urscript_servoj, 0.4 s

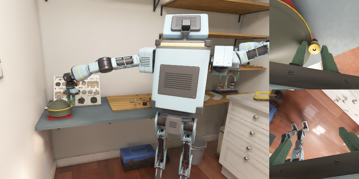R joints -20 116 29 126 108 -76 46, 326 -348 1117, 0 0 -100, 0 -100 0, 110. L joints 103 138 -119 47 105 -69 -95, -268 781 911, 0 -1 -100, -3 -100 1, 33. Torso joints 519. Base. Camera -1239 -135 1359, 90 36 -25, 38 -93 3
servoj([-0.3489, 2.0206, 0.5015, 2.2025, 1.8921, -1.3319, 0.8057]) # right
rq_move(0) # right
servoj([1.7897, 2.4058, -2.0826, 0.8166, 1.8288, -1.2045, -1.6518]) # left
rq_move(178) # left
set_torso([0.519])
set_base([0.000, 0.000, 0.0000])

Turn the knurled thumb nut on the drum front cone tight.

servoj([-0.3477, 2.0201, 0.5014, 2.2031, 1.8920, -1.3325, 0.8061]) # right
servoj([1.7579, 2.3923, -2.1265, 0.8180, 1.8947, -1.1760, -0.7517]) # left
set_base([0.000, 0.000, 0.0001])
